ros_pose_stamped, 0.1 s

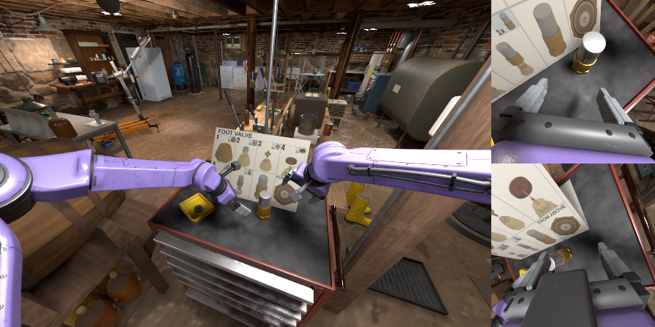R 548 -155 173, 46 9 -88, -46 -83 -33, 94. L 550 44 103, 27 -51 -82, -89 -46 0, 94. Base. Camera 138 4 566, 82 4 -58, 5 -100 0
right_pose: {position: {x: 0.5480, y: -0.1549, z: 0.1735}, orientation: {x: -0.930, y: 0.274, z: -0.217, w: 0.111}}
right_gripper: {position: 0.0938}
left_pose: {position: {x: 0.5497, y: 0.0442, z: 0.1029}, orientation: {x: 0.816, y: -0.495, z: 0.257, w: 0.154}}
left_gripper: {position: 0.0940}
base: {forward: 0.0000, left: 0.0000, turn_left: 0.000}

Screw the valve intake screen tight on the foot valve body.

finished: true
